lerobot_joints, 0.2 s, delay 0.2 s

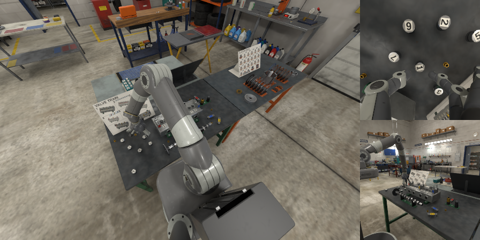R joints -3 56 22 100 -47 37 -1, 574 190 76, 0 0 -100, 76 64 0, 42, tips 0 -34 176, 30 124 157, 0 31 178, -30 124 157. Torso joints 901. Base. Head -26 55. Camera 5 125 959, 52 -25 -82, -44 -90 0
{"j1.pos": -2.6, "j2.pos": 56.3, "j3.pos": 22.5, "j4.pos": 99.7, "j5.pos": -46.7, "j6.pos": 36.7, "j7.pos": -1.1, "grip.pos": 28, "thumb_x.pos": 0.0, "thumb_y.pos": -34.3, "thumb_z.pos": 175.5, "index_x.pos": 30.3, "index_y.pos": 124.4, "index_z.pos": 157.0, "middle_x.pos": 0.0, "middle_y.pos": 31.5, "middle_z.pos": 178.1, "ring_x.pos": -30.3, "ring_y.pos": 124.4, "ring_z.pos": 157.0, "t1.pos": 900.8, "forward.pos": 0.0, "left.pos": 0.0, "turn_left.pos": 0.0, "pan.pos": -26.3, "tilt.pos": 54.8}

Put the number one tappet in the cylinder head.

{"j1.pos": -3.6, "j2.pos": 58.9, "j3.pos": 21.2, "j4.pos": 98.3, "j5.pos": -47.1, "j6.pos": 34.8, "j7.pos": 0.1, "grip.pos": 28, "thumb_x.pos": 0.0, "thumb_y.pos": -34.2, "thumb_z.pos": 175.6, "index_x.pos": 30.3, "index_y.pos": 124.2, "index_z.pos": 157.0, "middle_x.pos": 0.0, "middle_y.pos": 31.9, "middle_z.pos": 178.5, "ring_x.pos": -30.3, "ring_y.pos": 124.2, "ring_z.pos": 157.1, "t1.pos": 900.8, "forward.pos": -0.1, "left.pos": 0.0, "turn_left.pos": 0.0, "pan.pos": -26.2, "tilt.pos": 54.9}
